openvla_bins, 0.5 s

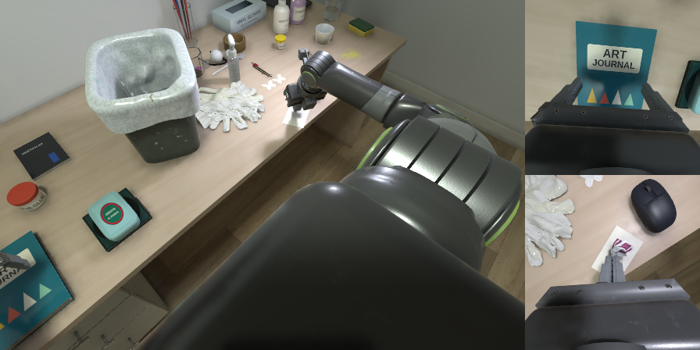R 110 -215 841, -11 17 98, 95 -26 16, 2. L -532 219 522, -18 40 90, 69 -60 40, 110. Camera 628, 0 -56 -83

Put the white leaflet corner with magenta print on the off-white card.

128 140 143 135 121 117 43 128 128 128 128 128 128 255
